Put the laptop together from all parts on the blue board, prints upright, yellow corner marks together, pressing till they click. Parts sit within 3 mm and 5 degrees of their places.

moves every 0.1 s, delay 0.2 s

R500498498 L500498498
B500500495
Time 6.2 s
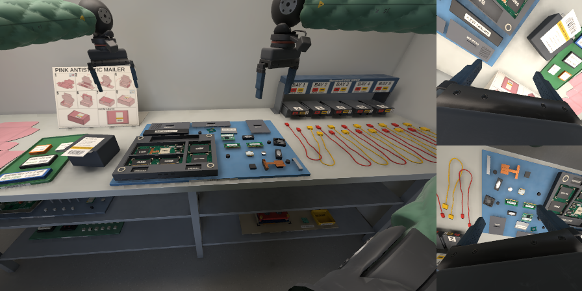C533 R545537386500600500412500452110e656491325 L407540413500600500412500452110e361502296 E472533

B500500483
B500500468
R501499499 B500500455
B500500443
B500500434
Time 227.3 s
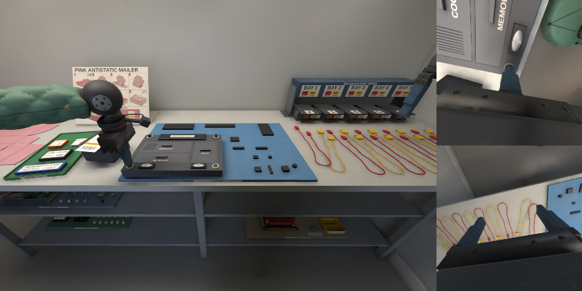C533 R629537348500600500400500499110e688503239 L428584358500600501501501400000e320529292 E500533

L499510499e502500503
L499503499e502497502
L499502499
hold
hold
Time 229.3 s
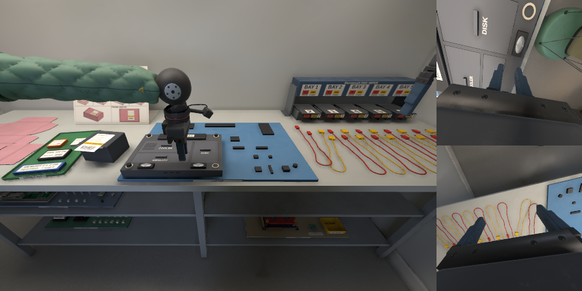C533 R628536347500600500400500499110e688502238 L476578360499600500501500400025e355511329 E500533

L558499502e557495533
L559499502e558496530
L558499502e558498526
L558498502e559498523
L558498502e561500521
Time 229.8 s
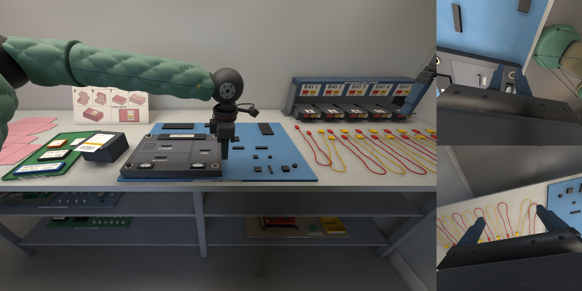C533 R628536347500600500400500499110e687502238 L509578362500600500501500400025e385505347 E500533

L559499503e561502518
L558500503e561504515
L558501502e561505512
L559501502
L555503502
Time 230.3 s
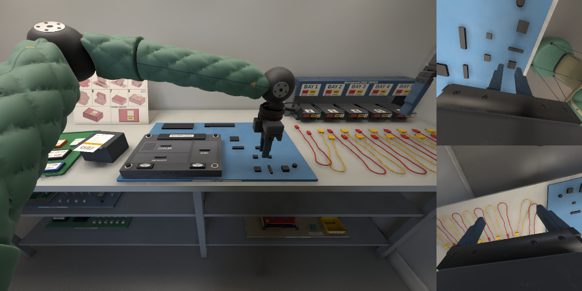C533 R628536347500600500400500499110e687502238 L541578364499600500501500400025e417504357 E500533

L542506501
L524508501
L510509501
L501509500
L499507499
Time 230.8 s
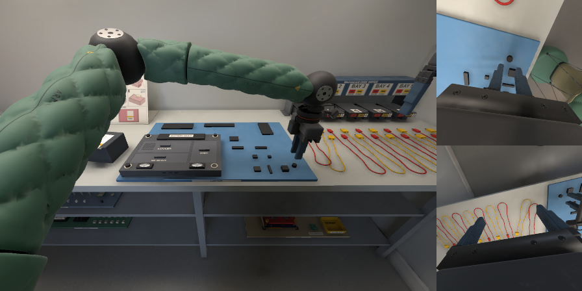C533 R627536347500600500400500499110e686501238 L567582365499600500501500400025e442507360 E500533

L499504499
hold
hold
hold
hold
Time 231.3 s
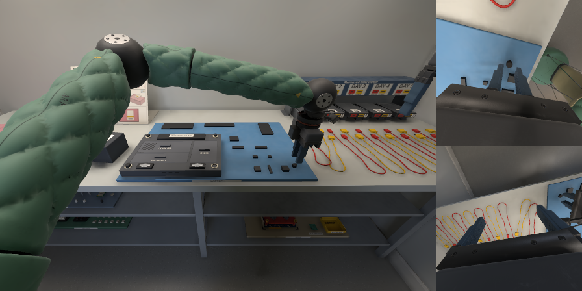C533 R627536347500600500400500499110e686501237 L568585365500600500501500400025e443509361 E500533

hold
hold
hold
L498498499
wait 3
L500506499
L501512498
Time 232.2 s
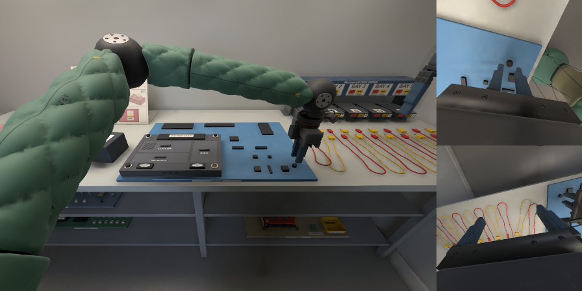C533 R627536347500600500400500499110e686501237 L567585365500600500501500400025e442509361 E500533

L501515498
L500513499
L499508499
L499503499
L499500499
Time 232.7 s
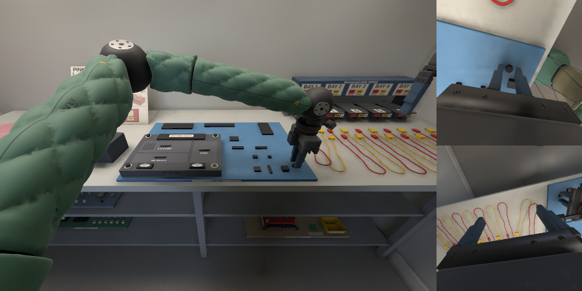C533 R627536347500600500400500499110e686501237 L568592365500600500501500400025e443512362 E500533

Le505501500
L499499499500500500475
hold
hold
hold
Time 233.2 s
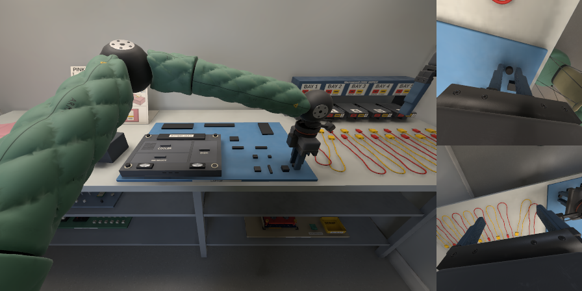C533 R627536347500600500400500499110e686501237 L568593365500600500501500400025e444512362 E500533

hold
hold
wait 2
L499493499
L499486499
L499475499
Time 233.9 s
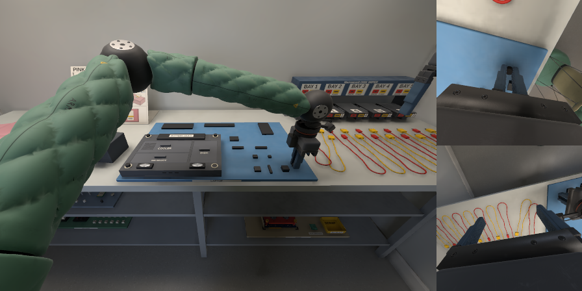C533 R627536347500600500400500499110e686501237 L568593365500600500501500400013e444512362 E500533

L498466498
L492471498
L481482497
L464490496
L449492494
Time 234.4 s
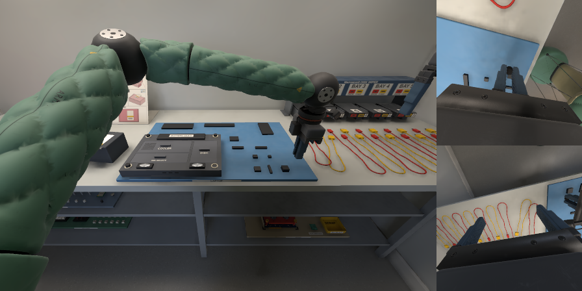C533 R627536347500600500400500499110e686501238 L567581365500600500501500400013e441506360 E500533

L442494493e449497495
L442496493e449499493
L444497493e451501491
L443499493e449504489
L443499493e449505487
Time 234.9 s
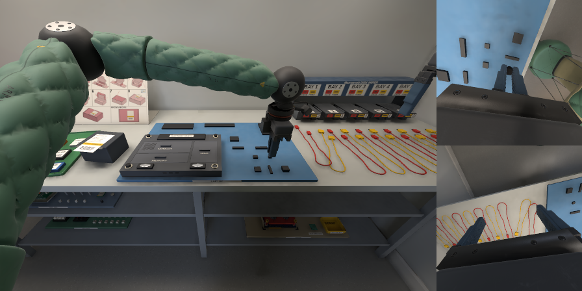C533 R627536347500600500400500499110e687502237 L541578362501600500501500400013e416503357 E500533

L443501493e448507485
L442501493e448508482
L446502493e453509482
L460505495e466509487
L476507497
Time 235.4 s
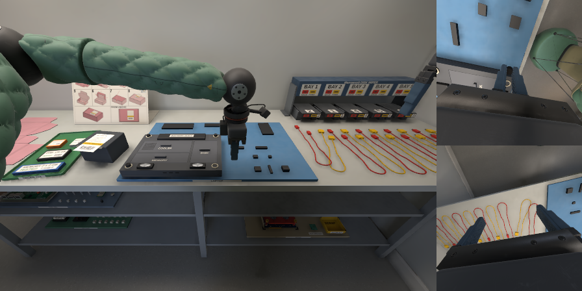C533 R628536347500600500400500499110e687502238 L510578359501600500501500400013e385505347 E500533

L489508498
L496507499
L499505499
L499503499
hold
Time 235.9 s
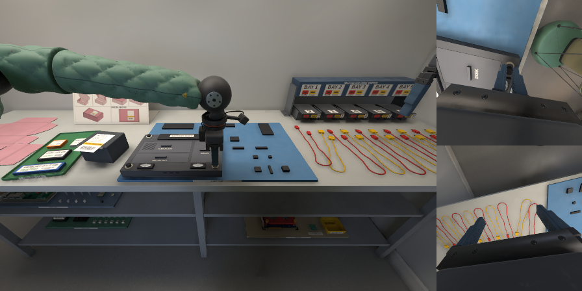C533 R628537347500600500400500499110e688502238 L498582357500600500501500400013e374509343 E500533

hold
hold
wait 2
L500499499
hold
hold
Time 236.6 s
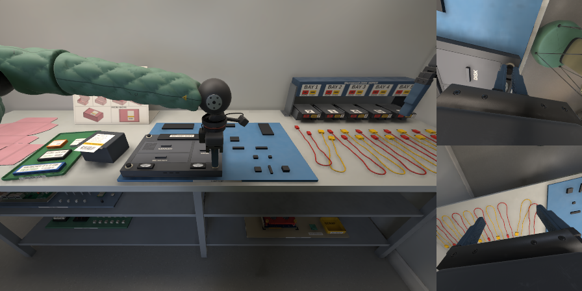C533 R628537347500600500400500499110e687502238 L498583357500600500501500400013e374509343 E500533

hold
L499500498
L499501498
L499502499
L499502499
L499502499
L499500499500500499510
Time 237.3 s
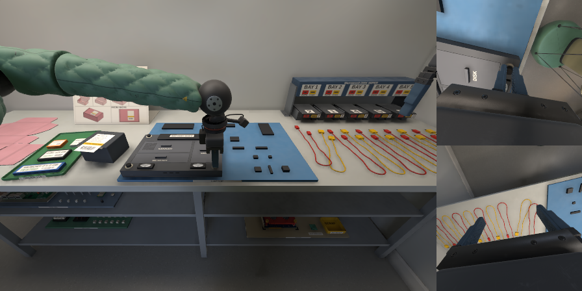C533 R628536347500600500400500499110e687502238 L498584357500600500501500400013e375510343 E500533

L499499499500500499506
hold
hold
L499498499
L499493499
L499488499
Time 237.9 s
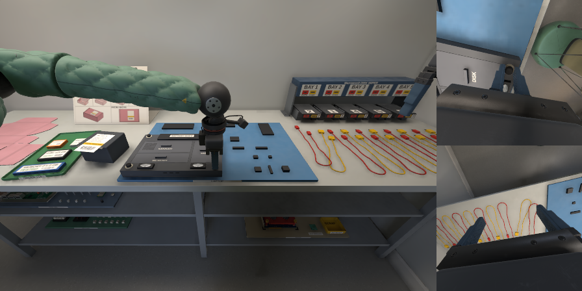C533 R628536347500600500400500499110e687502238 L498585357501600500501500400019e374510343 E500533

L499491499
hold
L499499499
L499499499500500500481
hold
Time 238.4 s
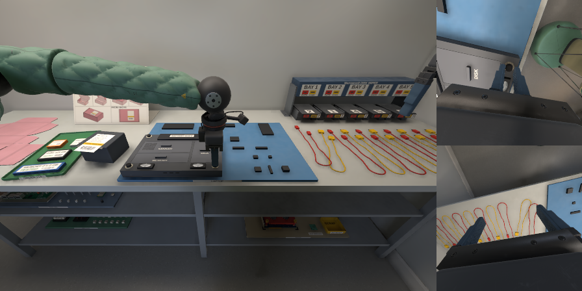C533 R628536347500600500400500499110e687502238 L498582357501600500501500400019e374509343 E500533

hold
hold
L499501499
L499506499
L499510499
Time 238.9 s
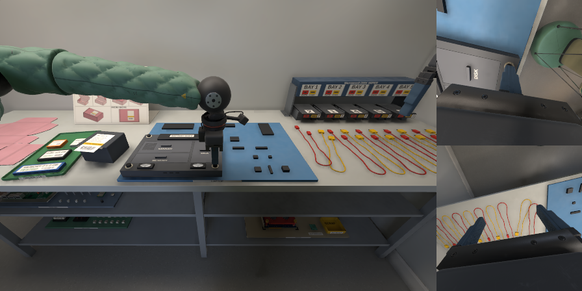C533 R628537347500600500400500499110e687502238 L498582357501600500501500400000e374509343 E500533

L499511499e505505504
L499514499
L499516499
L499517499
hold
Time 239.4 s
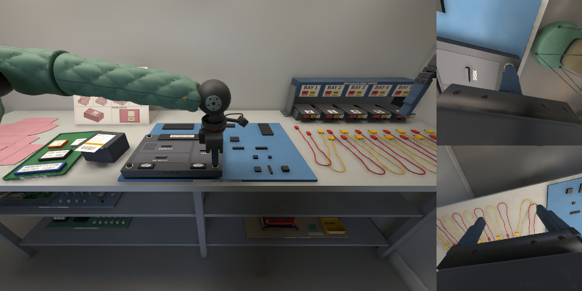C533 R628536348500600500400500499110e687502239 L498584358501600501501501400000e374509344 E500533

L499513499
L499506499
L499502499
L499501499
hold
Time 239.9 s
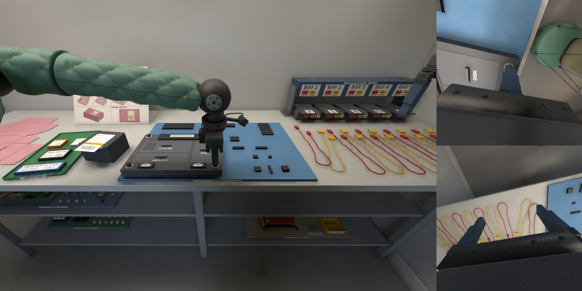C533 R628537348500600500400500499110e687502239 L498583358500600500501500400000e374509344 E500533

hold
hold
L499498499
L499494499501501500540
L497489497501500500540
L494483494500500500540
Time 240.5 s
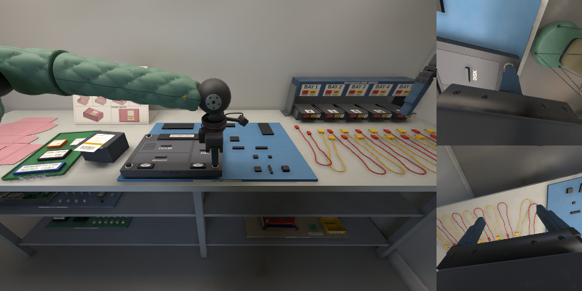C533 R628536347500600500400500499110e687502238 L498583357500600500501500400000e374509343 E500533

L490471491500500500540e493488491
L487459488500500500540e489481485
L485454486500500500540
L484453485500500500540
L484453486500500500531
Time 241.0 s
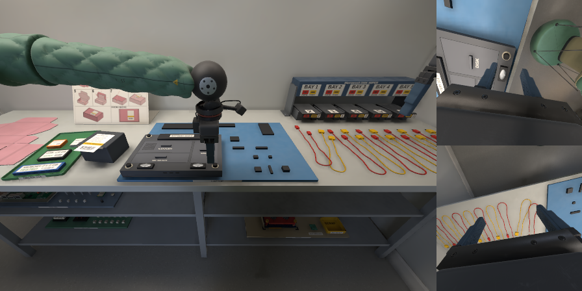C533 R628536347500600500400500499110e687502238 L494568353500600500500500400070e368501335 E500533

L486457487e490484484
L489467490
L493479493
L496491496
hold
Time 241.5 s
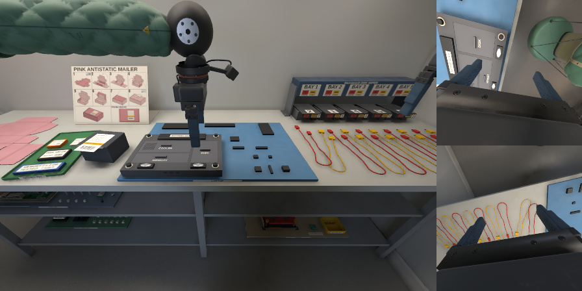C533 R628536347500600500400500499110e688502238 L488548347501600501500501400110e363494328 E500533

hold
hold
hold
hold
hold
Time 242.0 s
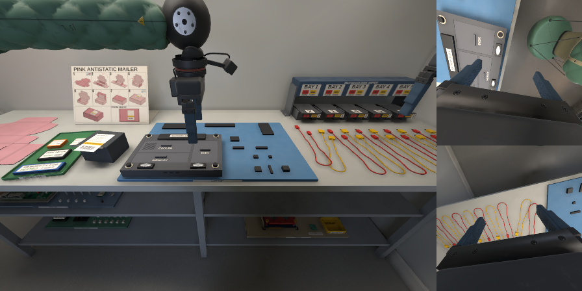C533 R628536347500600500400500499110e688502238 L487546346500600500500500400110e362494327 E500533

hold
hold
hold
hold
hold
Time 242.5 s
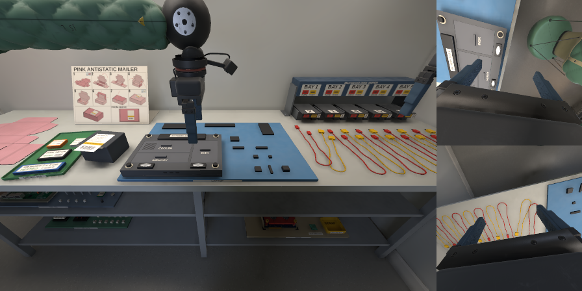C533 R628536347500600500400500499110e688502238 L487546346500600500500500400110e362494327 E500533

done
